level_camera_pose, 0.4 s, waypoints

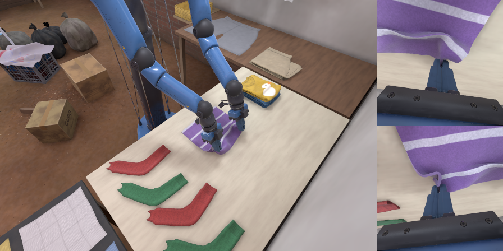R 123 771 472, 32 91 -27, 64 0 77, 4. L 257 771 593, 29 91 -30, 72 0 70, 4. Base. Camera 1566, -1 78 62, 100 2 0
R531693368532591473564500577004 L564693398529591470572500570004 B500500500

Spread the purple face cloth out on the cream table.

R532697367532591473564500577005 L565697398529591470572500569000
